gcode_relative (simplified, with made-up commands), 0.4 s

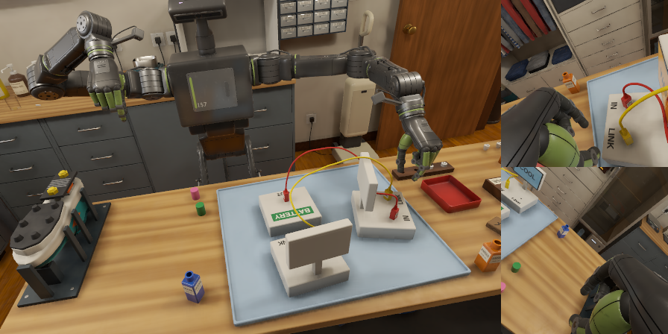R 356 -233 301, 0 0 -100, 99 14 0, 17, tips 15 24 124, 15 69 125, 7 44 74, -10 40 66, -21 39 59. L 553 474 120, 13 -21 -97, -96 -26 -7, 16, tips 16 -25 124, 15 -69 125, 6 -43 71, -10 -42 61, -22 -40 55. Base. Camera 1132 32 612, -82 6 -57, 13 99 -9

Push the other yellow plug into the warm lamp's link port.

T1 G91 G1 X0.1 Y0.8 Z0.1 A0.0 B0.0 C0.0 S17.0
T2 G91 G1 X-27.7 Y42.1 Z51.3 A1.7 B1.8 C0.3 S16.6
T2 M100 (ring) 0.0 0.6 3.6
T2 M100 (little) 0.1 -0.1 2.3
